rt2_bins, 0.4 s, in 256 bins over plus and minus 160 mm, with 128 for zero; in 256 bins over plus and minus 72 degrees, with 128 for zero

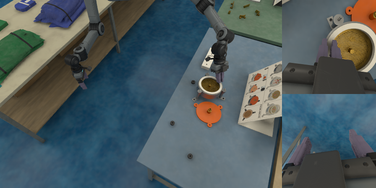R 483 -325 30, 9 11 -99, -99 -9 -9, 94. L 573 587 104, 43 19 -88, 41 -91 0, 11. Base. Camera 1257 115 1041, -54 -3 -84, 2 100 -5

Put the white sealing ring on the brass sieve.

0 128 128 128 128 128 128 0 128 128 128 128 128 128 196 128 128 128
